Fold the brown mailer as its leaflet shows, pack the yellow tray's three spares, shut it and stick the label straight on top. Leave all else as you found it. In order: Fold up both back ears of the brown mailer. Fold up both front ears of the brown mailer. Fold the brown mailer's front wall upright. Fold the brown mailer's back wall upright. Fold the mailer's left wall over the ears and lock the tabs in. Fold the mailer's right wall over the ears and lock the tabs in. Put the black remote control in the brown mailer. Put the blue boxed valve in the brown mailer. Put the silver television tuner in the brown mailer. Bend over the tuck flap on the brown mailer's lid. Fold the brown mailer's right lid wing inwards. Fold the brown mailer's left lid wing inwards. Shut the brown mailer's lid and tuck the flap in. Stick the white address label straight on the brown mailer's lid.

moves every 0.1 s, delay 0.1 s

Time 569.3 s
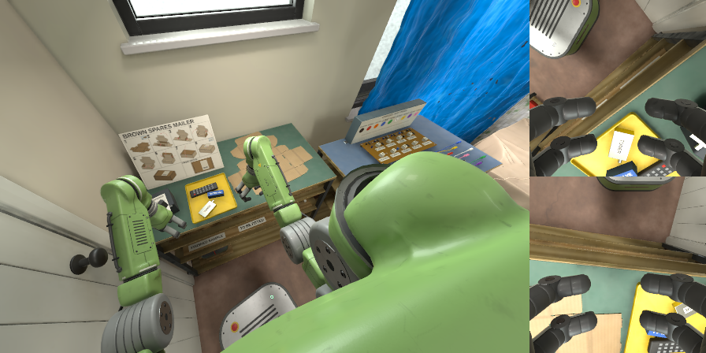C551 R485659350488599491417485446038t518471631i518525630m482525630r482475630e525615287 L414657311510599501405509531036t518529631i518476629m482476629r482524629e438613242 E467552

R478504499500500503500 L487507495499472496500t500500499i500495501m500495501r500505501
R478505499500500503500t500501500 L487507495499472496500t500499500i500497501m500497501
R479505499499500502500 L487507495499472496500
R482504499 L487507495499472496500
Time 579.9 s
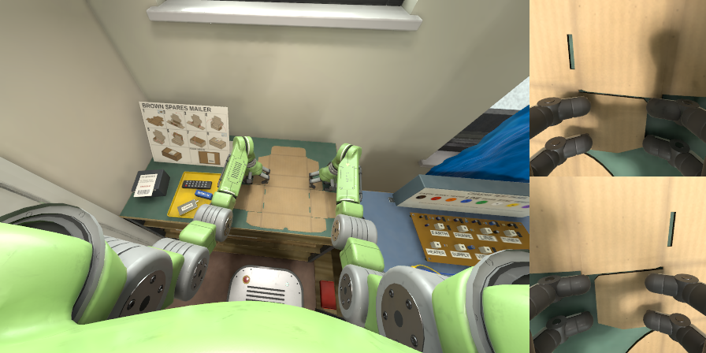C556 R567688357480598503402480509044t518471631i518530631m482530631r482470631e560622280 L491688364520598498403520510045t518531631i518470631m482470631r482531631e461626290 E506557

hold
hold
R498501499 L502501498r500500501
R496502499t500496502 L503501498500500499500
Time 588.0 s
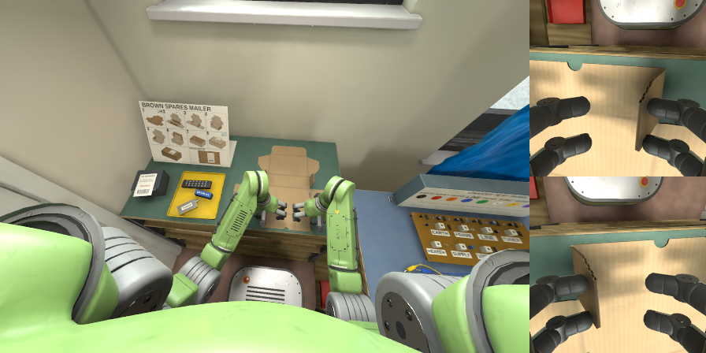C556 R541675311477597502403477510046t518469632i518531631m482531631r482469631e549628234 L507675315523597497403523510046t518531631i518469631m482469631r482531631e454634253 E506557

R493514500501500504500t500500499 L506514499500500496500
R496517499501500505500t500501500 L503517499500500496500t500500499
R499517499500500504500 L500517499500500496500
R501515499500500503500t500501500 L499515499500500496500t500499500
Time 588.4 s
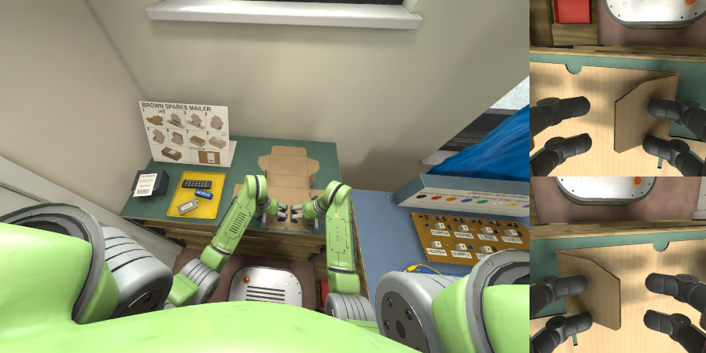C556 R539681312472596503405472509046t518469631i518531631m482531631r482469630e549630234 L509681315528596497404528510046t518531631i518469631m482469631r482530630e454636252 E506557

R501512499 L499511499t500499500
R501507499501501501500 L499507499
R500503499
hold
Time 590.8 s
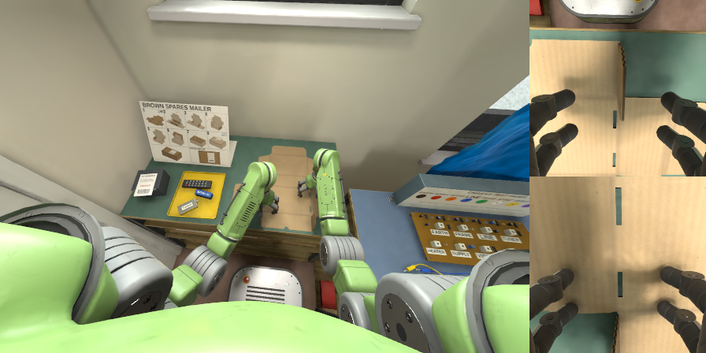C556 R555684346500600501401500510079t518452647i518547646m482547646r482452646e551627269 L497673323500600500401500511079t518547647i518452647m482452647r482548647e459631260 E506557

hold
Ri500502501 L500500502
hold
hold
Rm500503500r500500501
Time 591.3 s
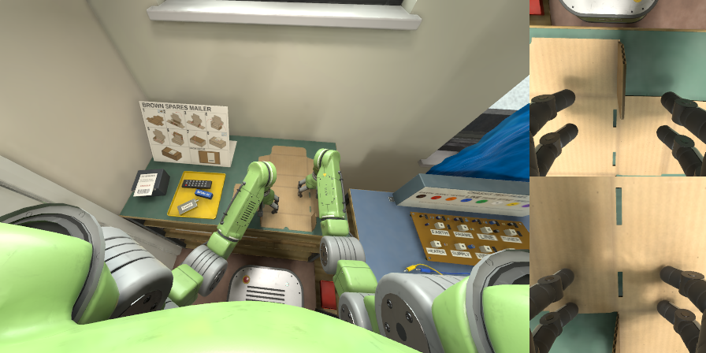C556 R555683345499600501401499510079t518452647i518547646m482547647r482452646e551627268 L497673324500600500401500511079t518547647i518452647m482452647r482548647e459631260 E506557

Ri500503501
Lt500490500i500508500m500491500r500510500
Lt500483501i500512500r500509500
Rr500500501 Lt500481500i500514500m500492500r500509500
Lt500482499i500513499m500494500r500507500
Lt500483498i500513498m500495500r500506500
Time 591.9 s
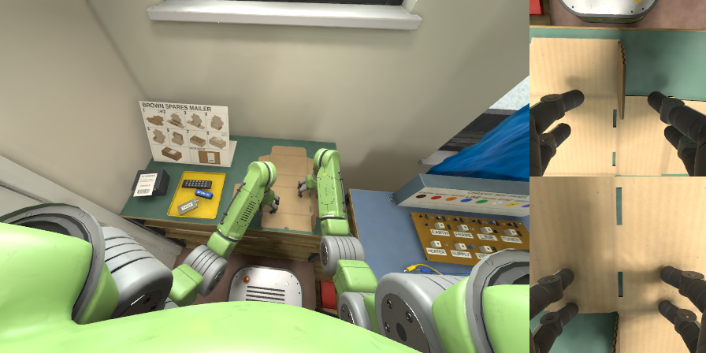C556 R555683345500600501401500510079t518452647i518547646m482548647r482452646e551627269 L497673324500600500401500511053t518532647i518463647m482444647r482557647e459631260 E506557

Ri500504501 Lt500484497i500513497m500495500r500506499
Lt500484497i500513497m500495500r500506499
Rr500500501 Lt500485497i500513496m500495500
Rm500501500 Lt500486497i500512496m500495500r500504500
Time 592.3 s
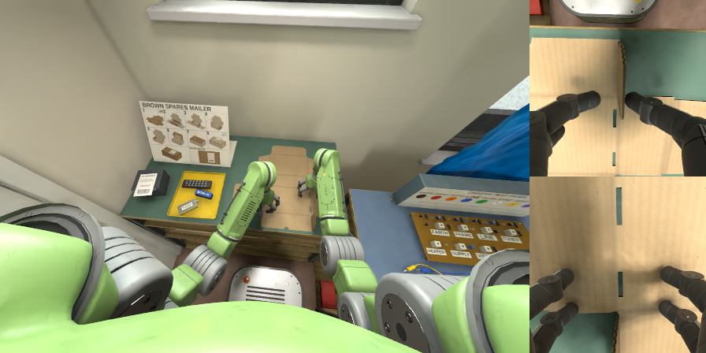C556 R555683345500600501401500510079t518452647i518547647m482549647r482452646e551627269 L497673324500600500401500511017t518511644i518478644m482438647r482564647e459631260 E506557

Lt500491497i500512495m500495500r500503500
Lt500493497i500512495m500496500
Ri500505501m500499500 Lt500492496r500501500
Lt500490495i500511495
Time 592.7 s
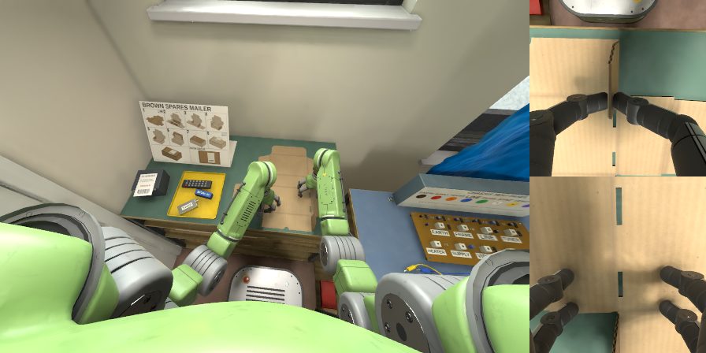C556 R555683345500600501401500510079t518452647i518547647m482549647r482452647e551627269 L497673324500600500401500511000t518501643i518487641m482432647r482569647e459631260 E506557

Rr500500501 Lt500488495
L501502501t500487494
L501503502500499500500t500486494
L500503506t500488493
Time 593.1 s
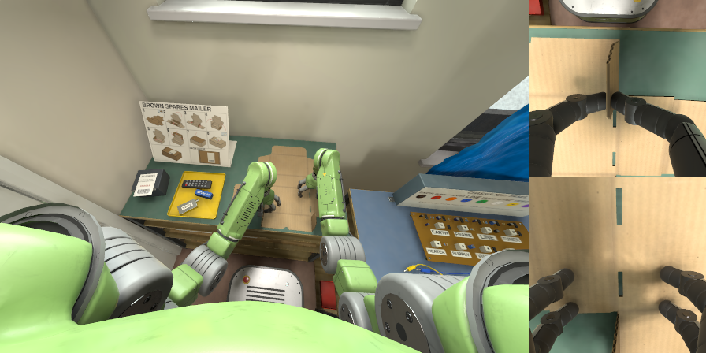C556 R555683346500600501401500510079t518452647i518547647m482549647r482452647e551627269 L497674324500600500401500511000t519499643i518485642m482431647r482569647e459631260 E506557

Ri500506501 L499502511
Ri500506500 L499502514
L500503516
L501505518
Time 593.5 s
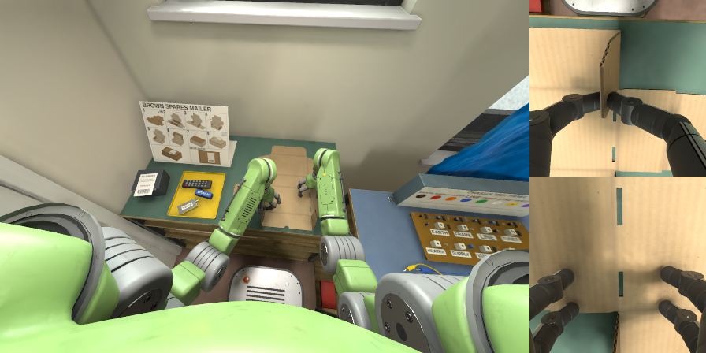C556 R555683346500600501401500510079t518452647i518548647m482549647r482452647e551627269 L497674327500600500400500510000t519496641i518482642m482431647r482569647e460630263 E506557

L501507519
L500509519
L500511517
L501513515
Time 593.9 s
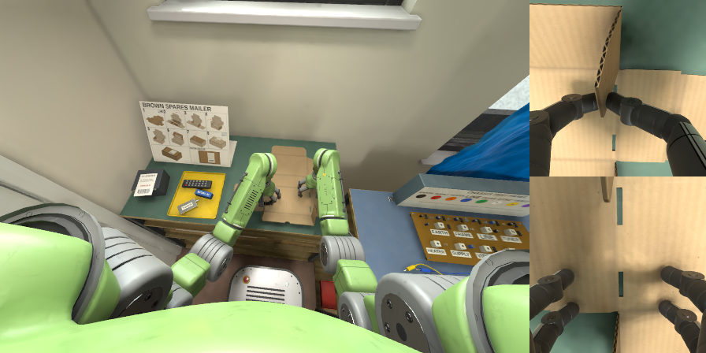C556 R555683346500600501401500510079t518452647i518548646m482549647r482453647e551627269 L498675333500600500401500510000t519495641i518482642m482431647r482569647e462630269 E506557

Rm500499500 L502514514
Rr500499501 L502515511
Rr500499500 L501515508
L501515505
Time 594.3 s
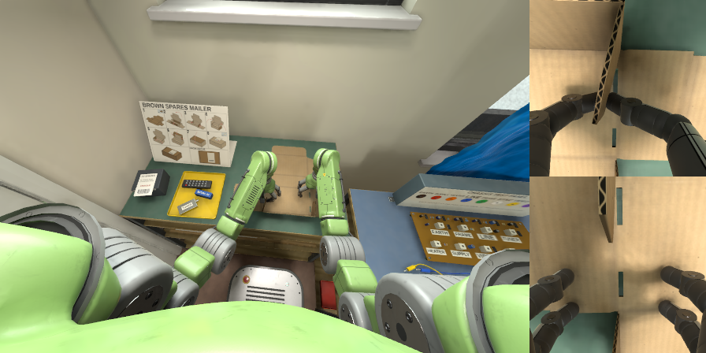C556 R555683346500600501401500510079t518452647i518548646m482548647r482452647e551627269 L499680339500600499401500510000t519495641i518482642m482431647r482569647e464631273 E506557

Ri500506501r500498500 L501514502
Ri500507501 L501513500
Rm500499500 L500513498
Lt500504501
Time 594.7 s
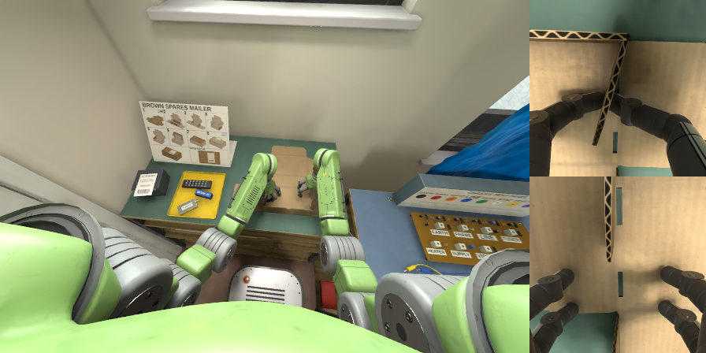C556 R555683345500600501401500510079t518452647i518547646m482548647r482452646e551627269 L499684341500600500400500510000t518495641i518482642m482431647r482570646e464632273 E506557

Lt501508502r500497502
Lt501510502m500501500r500496502
Ri500508500 Lt501505501r500495503
Rm500501500 L499512498t500498500r500493503
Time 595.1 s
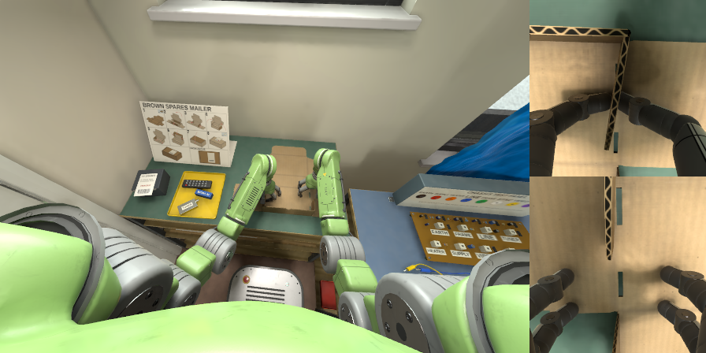C556 R555683346500600501401499510079t518452647i518547647m482548647r482452646e551627269 L500684341501600502400501510000t519503643i518488640m482431647r482571646e464632273 E506557

Lr500491502
R499507499
R500501505
R502494512 Lm500501501r500498500
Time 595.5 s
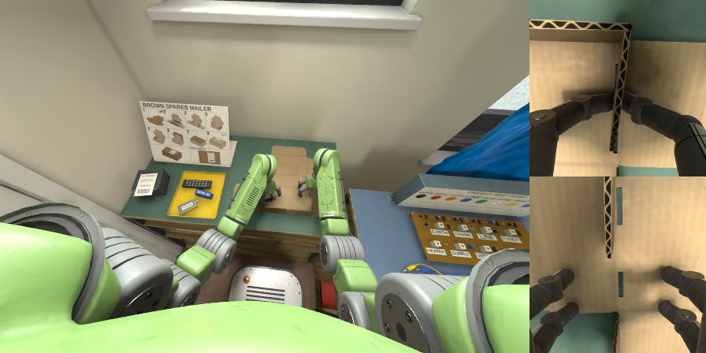C556 R555683346500600501401500510079t518452647i518548647m482548647r482452646e551627269 L500684341501600502400501510000t519505643i518490639m482430646r482570646e464632273 E506557

R503485519i500501500 Lm500501502r500497501
R504479521i500495500r500501500 Lm500503502r500495501
R503480520i500494500 Lm500503502r500494502
R503483517 Lr500492503
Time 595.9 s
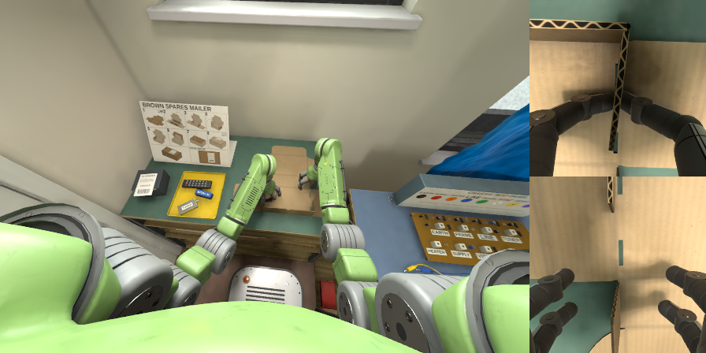C556 R556677353500600500400500510083t518452647i518551647m482548647r482451647e552623276 L500684341502600501400501510000t519505644i518490639m482431647r482571646e464632272 E506557

R502491510 Lr500493503
R501497503
hold
hold
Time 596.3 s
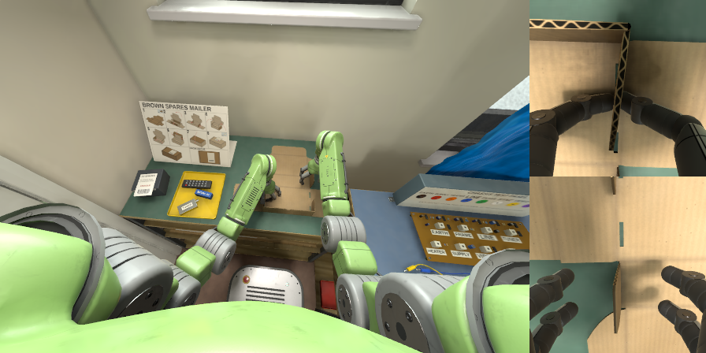C556 R557673357500600500401500510080t518452647i518549647m482548647r482451647e552620281 L500684341502600502400501510000t519505644i518490639m482431647r482571646e464632272 E506557

hold
hold
R500502502
hold
hold
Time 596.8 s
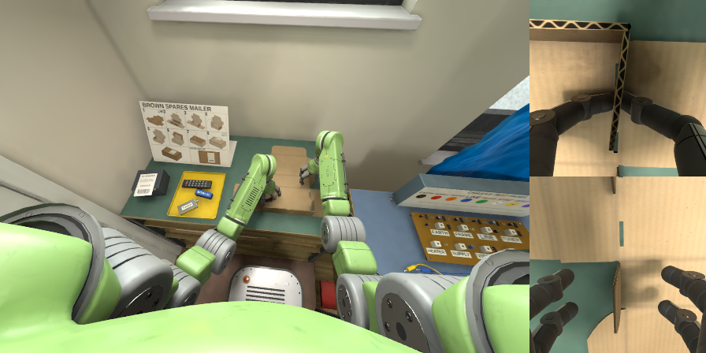C556 R557673357500600500401500510080t518452647i518549647m482548647r482451647e552620281 L500684341501600502400501510000t519505644i518490639m482431647r482571646e464632272 E506557

R501501501
hold
hold
Rm500487500r500514500
Rm500491501r500510501
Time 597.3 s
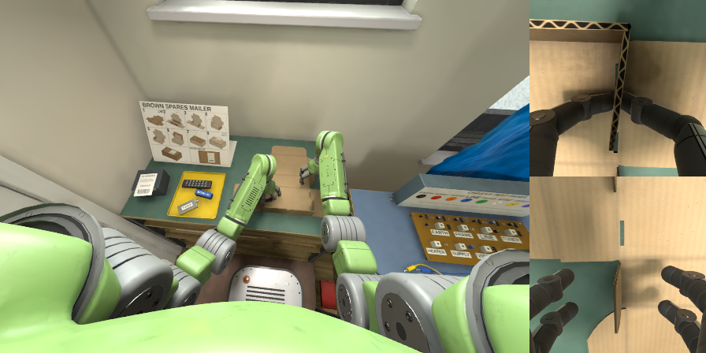C556 R557674357500600500401500510080t518452647i518549647m482548647r482451647e552620281 L500684341502600502400501510000t519505644i518490639m482431647r482571646e464632272 E506557

Rm500486499r500514499
Rm500487499r500513499
Rm500487498r500513498
Rm500487498r500513498
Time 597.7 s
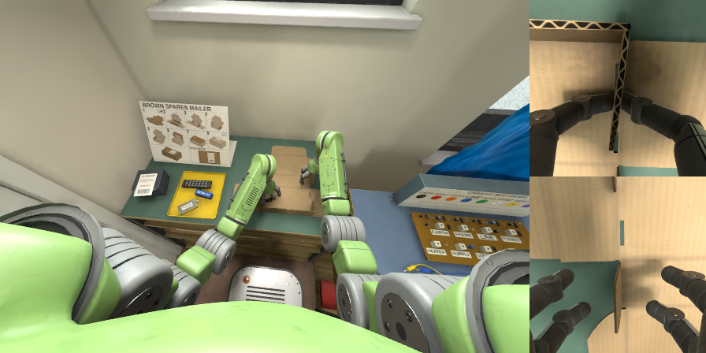C556 R557674357500600500401500510081t518452647i518549647m482534646r482467646e552620281 L500684341502600502400501510000t519505644i518490639m482431647r482571646e464632272 E506557

Rm500487497r500513497
Rm500487496r500513496
Rm500488496r500512496
Rm500488495r500512495
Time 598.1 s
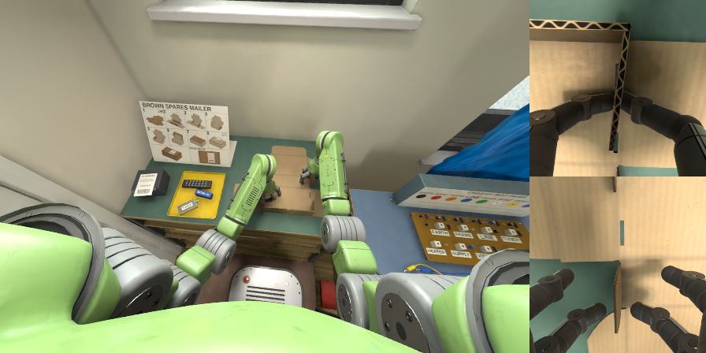C556 R557674357500600500401500510081t518452647i518549647m482520644r482481644e552620281 L500684341502600502400501510000t519505644i518490639m482431647r482571646e464632272 E506557

Rm500488495r500512495
Rm500489494r500511494
Rm500489494r500511494
R500500500m500489494r500511494
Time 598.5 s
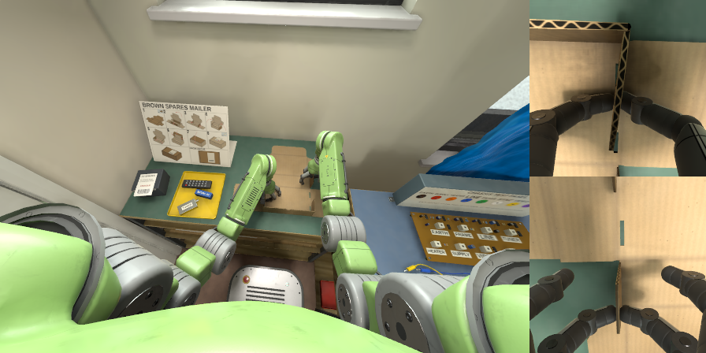C556 R557674357500600500401500510081t518452647i518549647m482507639r482493639e552620281 L500684341502600502400501510000t519505644i518490639m482431647r482571646e464632272 E506557

R500500499
R500500498
R500500497
R499499495
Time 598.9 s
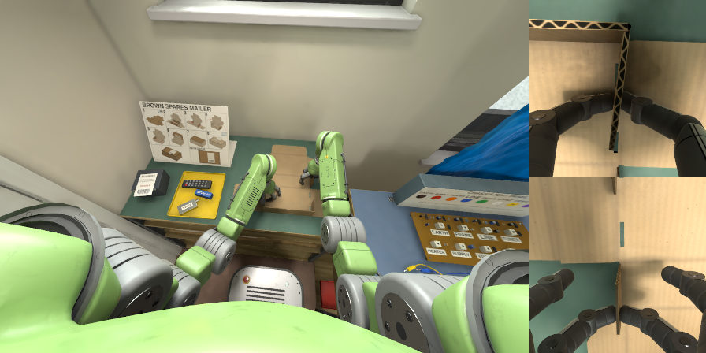C556 R557673356500600500401500510081t518452647i518549647m482507639r482493639e552620280 L500684341502600502400501510000t519505644i518490639m482431647r482571646e464632272 E506557

R498497492
R497497489 L499512498
R497497487
R497498485
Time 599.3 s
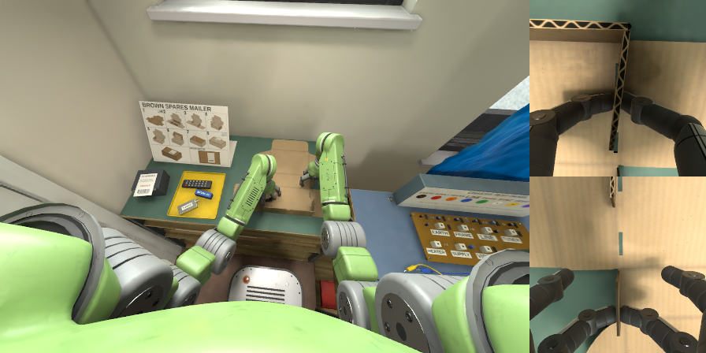C556 R556672353500600501401500510081t518452647i518549647m482507639r482493639e552621277 L500684340501600501401501510000t519505644i518490639m482431647r482571646e464632272 E506557

R498499484
R498500483
R498502482
R498504482
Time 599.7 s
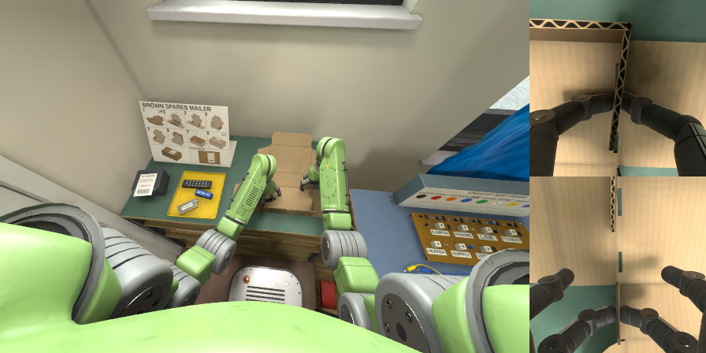C556 R555671346500600501401500510081t518452647i518549647m482507639r482493639e551622271 L500684340501600501401501510000t519505644i518490639m482431647r482571646e464632272 E506557

R498506482
R498509483
R498511484
R498513485
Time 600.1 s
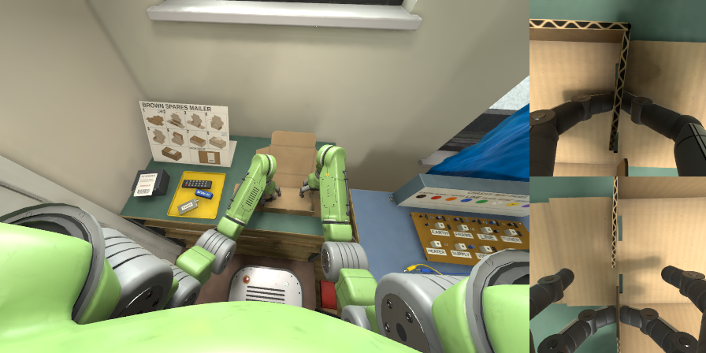C556 R555673340500600501401500510081t518452647i518549647m482507638r482493639e551625264 L500684341501600502401501510000t519505644i518490639m482431647r482571646e464632272 E506557

R498514488
R499515492
R500516495
R500515498
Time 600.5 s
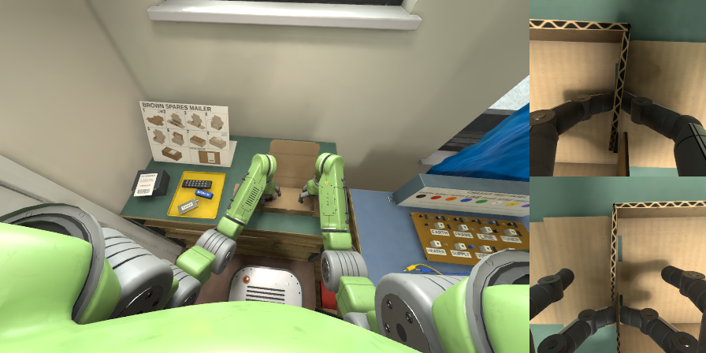C556 R554678336500600501401500510081t518452647i518549647m482507638r482493638e551627259 L500684341501600502401501510000t519505644i518490639m482431647r482570646e464632273 E506557

R500514500
hold
hold
R501504503
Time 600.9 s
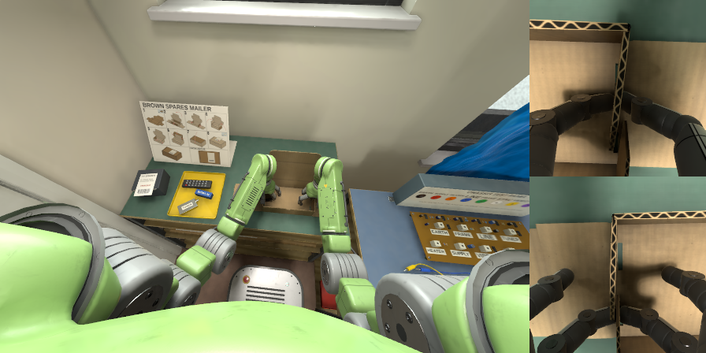C556 R554681335500600501401500510081t518452647i518549647m482507638r482493638e551629258 L500684341501600502400501510000t519505644i518490639m482431647r482570646e464632273 E506557

hold
hold
R501502503
R501500503
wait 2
R500503502
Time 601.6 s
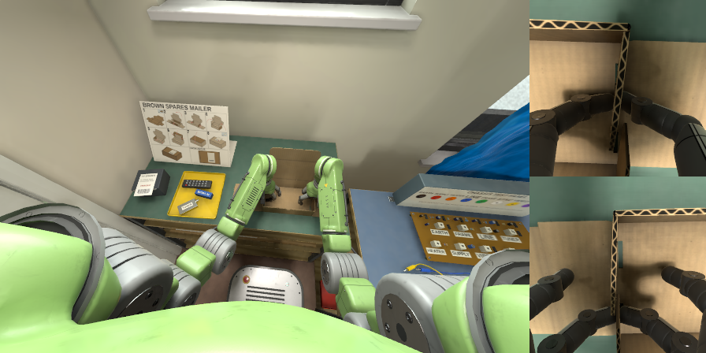C556 R554681335500600501401500510081t518452647i518549647m482507638r482493638e551629258 L500684341501600502400501510000t519505644i518490639m482431647r482570646e464632273 E506557

hold
Rt500510500i500491500
Rt500518500i500487500
Rt500518500i500486499
Rt500516500i500487499
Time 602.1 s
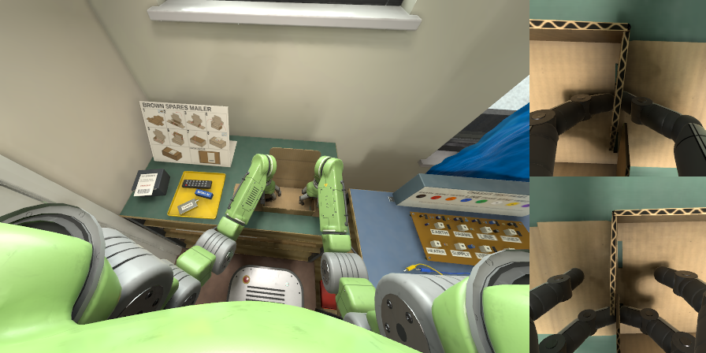C556 R554681335500600501401500510058t518465647i518539647m482507638r482493638e551628259 L500684341501600502400501510000t519505644i518490639m482431647r482570646e464632273 E506557

Rt500516499i500487498
Rt500515498i500487497
Rt500516497i500487497
Rt500515497i500487496
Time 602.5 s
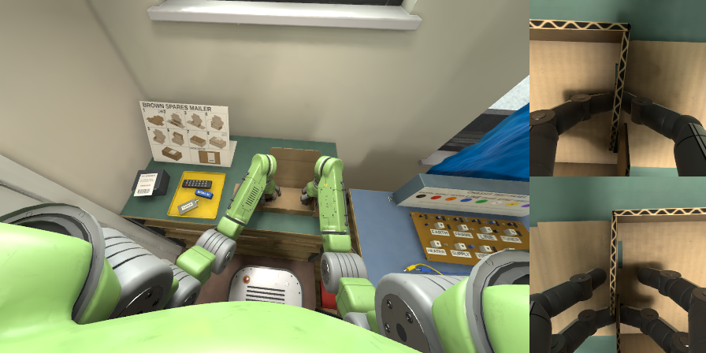C556 R554681335500600501401500510023t518485646i518524644m482507638r482493638e551628259 L500684341501600502400501510000t519505644i518490639m482431647r482570646e464632273 E506557

Rt500514496i500488495
hold
hold
Rt500506498i500489494
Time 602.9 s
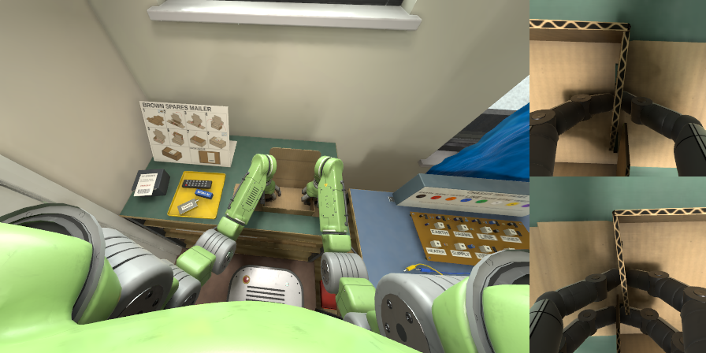C556 R554681335500600501401500510000t518498643i518514640m482507638r482493638e551629259 L500684341501600502400501510000t519505644i518490639m482431647r482570646e464632273 E506557

R499503502t500508497
R496504502t500510497i500489495
R494505501t500511496
R493506501t500511496
R494506501t500511495
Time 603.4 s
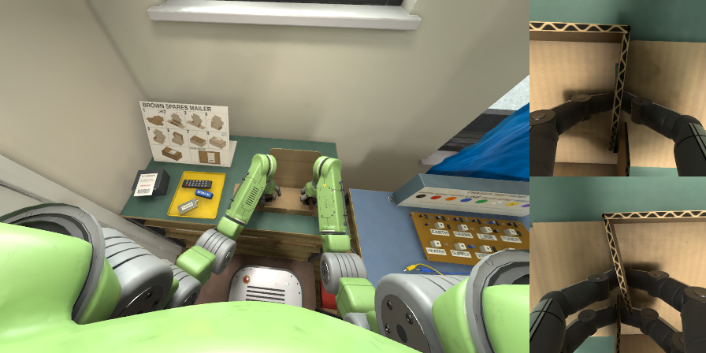C556 R552681335500600501400500510000t518499644i518514640m482507638r482493638e550629258 L500684341501600502400501510000t519505644i518490640m482431647r482570646e464632273 E506557

hold
hold
hold
Lt500531504i500510491m500504500r500499501
Lt500539503m500510500
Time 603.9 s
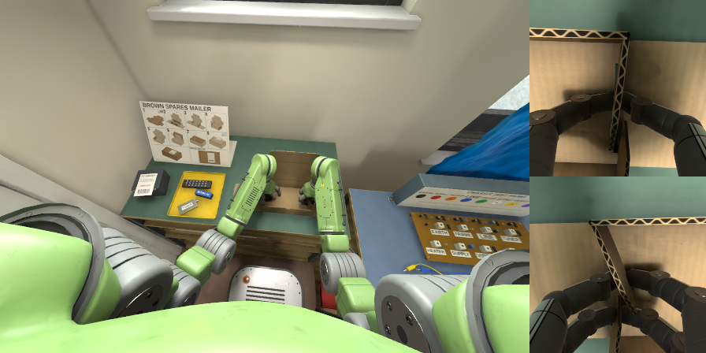C556 R551681335500600501400500510000t518500644i518514640m482507638r482493639e550629259 L499684341501600502400501510000t519505644i518490640m482431647r482570646e464632273 E506557

Lm500511500r500498501
Lm500512500r500497501
Lm500513500
Lm500515501r500498501
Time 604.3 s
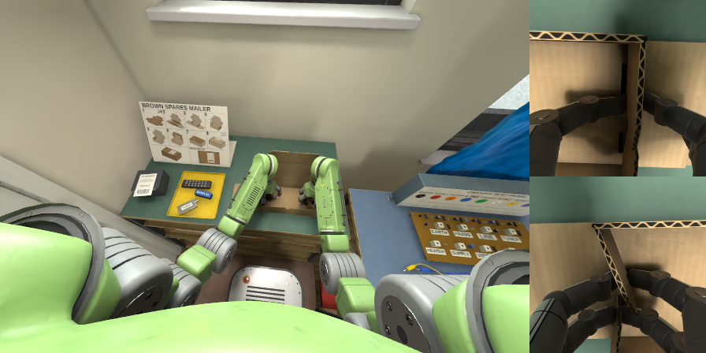C556 R550681335500600501400500510000t518501644i518515641m482507638r482493638e549629258 L500684341501600501400501510011t519526644i518499631m482436646r482573646e464632273 E506557

Lm500516501
Lm500516502
Lm500516501
Lm500516499
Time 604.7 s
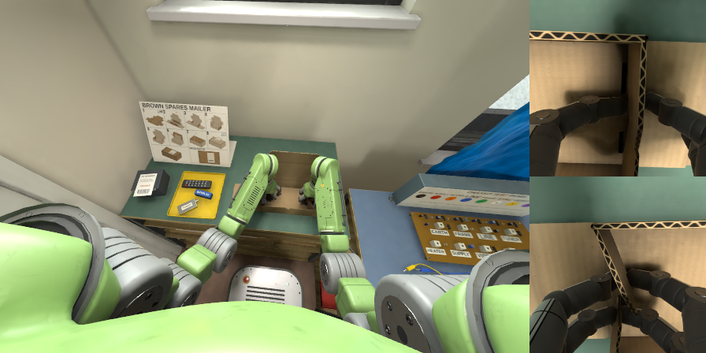C556 R551681335500600501400500510000t518501644i518515641m482507638r482493638e549629258 L500684341501600501400500510013t519529644i518500631m482442645r482573646e464632273 E506557

hold
Lm500516494
Lm500517487
Lt500508498i500487500m500511499r500492503
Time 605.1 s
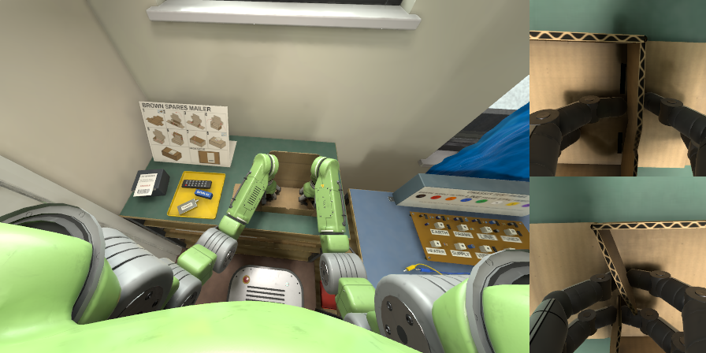C556 R551681335500600501400500510000t518500644i518515641m482507638r482493638e549629258 L500684341499600501400499510013t519528643i518500631m482459641r482572646e464632273 E506557

Lt500498494i500482496m500515501r500475505
Lt500488491i500492492m500522499r500459504
Lt500483491i500502492m500524493r500455503
Lt500491496i500504496m500516495
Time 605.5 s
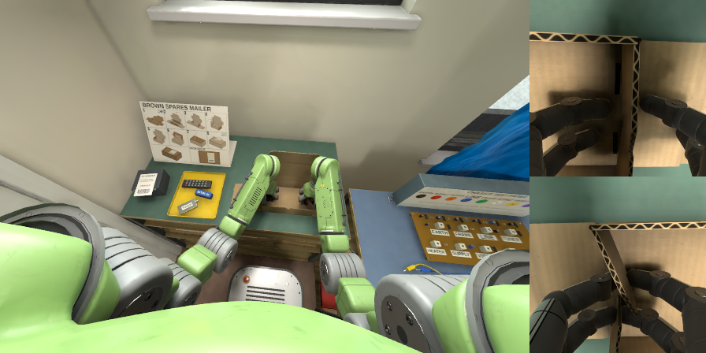C556 R551681335500600501400500510000t518500644i518515641m482507638r482493638e550629258 L499685341496600502401496509019t519522636i518488625m482480638r482567647e465632273 E506557

L500500497t500497495i500501499m500507493r500457500
L501482497t500501495i500498501m500500495r500460500
L501464499t500504498i500488508m500488498r500493496
L500450500t500510501i500483507m500482500r500495483
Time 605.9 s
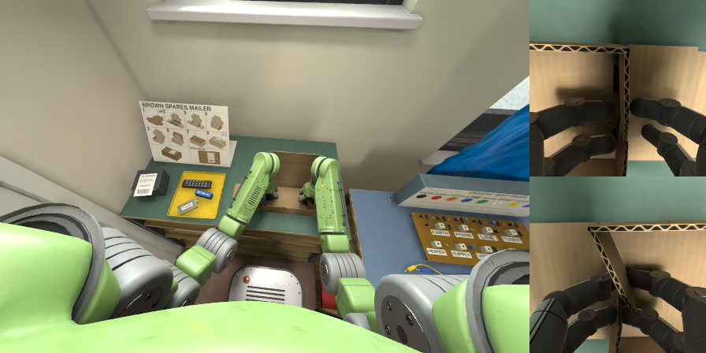C556 R551681334500600501400500510000t518500644i518515641m482507638r482493638e550629257 L499679340498600501400498510012t519517629i518489624m482490630r482529648e465631272 E506557

L498453500t500513503i500482505m500481501r500502485
L494464500t500510501r500499489
Re500502501 L483479502499500497500r500501494e492484499
L469494505498501492500e483494494
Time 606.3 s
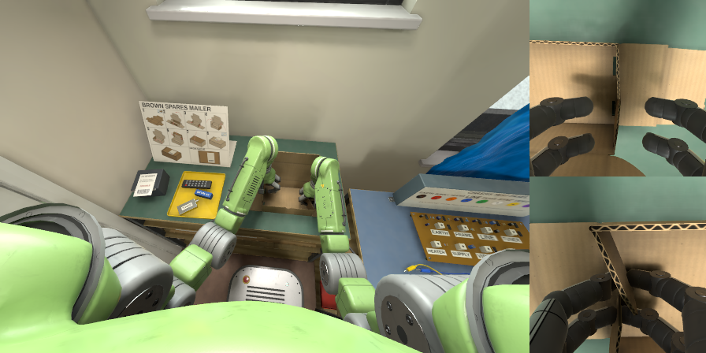C556 R551682334500600501400500510000t518500644i518515641m482507638r482493638e550629258 L497661340500600501400500510043t519530632i518471630m482471631r482532633e465624274 E506557

L457506506498500488500t500500499r500499498e478505492
L451512506499500487500
L454519506499500490500
L461530505499500495500
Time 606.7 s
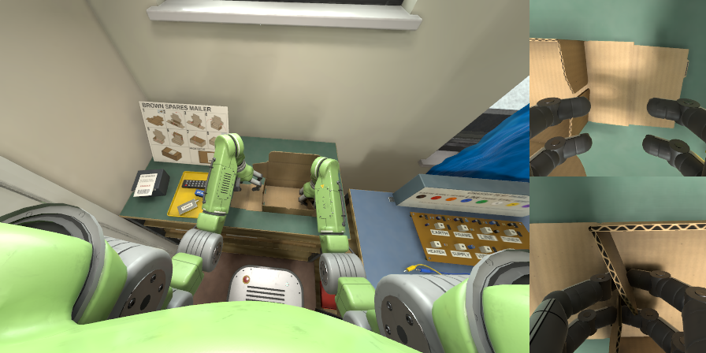C556 R551682334500600501400500510000t518500644i518515641m482507638r482493638e550630258 L482663342516599499402516510045t519531631i518470630m482470631r482531631e456624271 E506557

L467536504500500498500
L472536502
L481526501
L492512500
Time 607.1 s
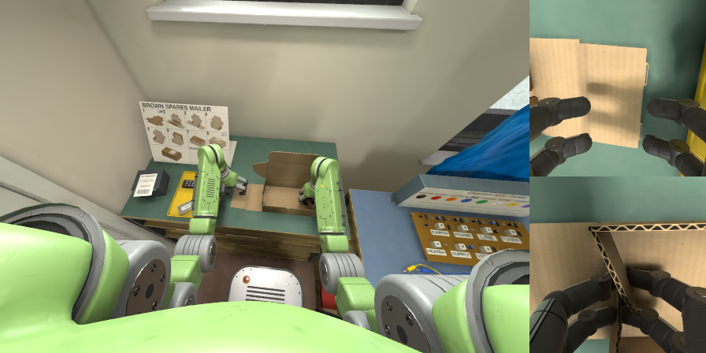C556 R551682334500600501400500510000t518500644i518515641m482507638r482493638e550630258 L465679344522598497403522510045t519531630i518470630m482470631r482531631e452629270 E506557

hold
hold
hold
L500500500
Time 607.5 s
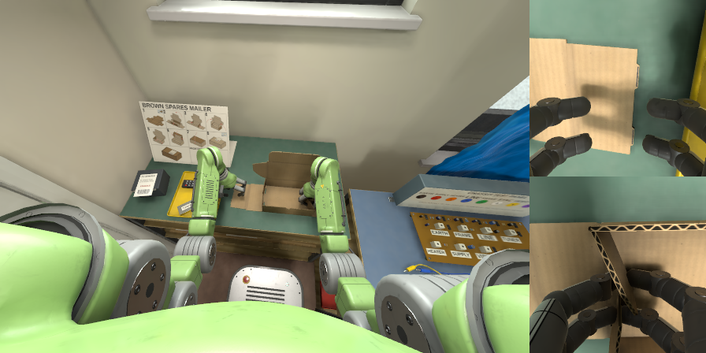C556 R551682334500600501400500510000t518500644i518515641m482507638r482493638e550630258 L464680344521598498403521510045t519531630i518470630m482470631r482531631e451630269 E506557

L500502500
L502512500
L504520501
L506518501
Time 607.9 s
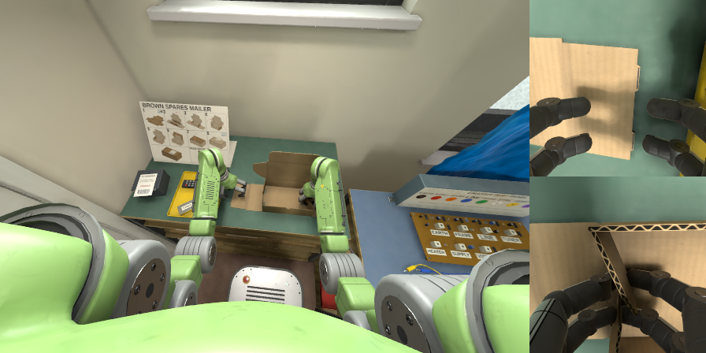C556 R551682334500600501400500510000t518500644i518515641m482507638r482493638e550630258 L465684344521598498403521510045t519531630i518470630m482470631r482531631e452631269 E506557

L507510500
L508504499
L508502498
Re500494501 L506498498e501502499
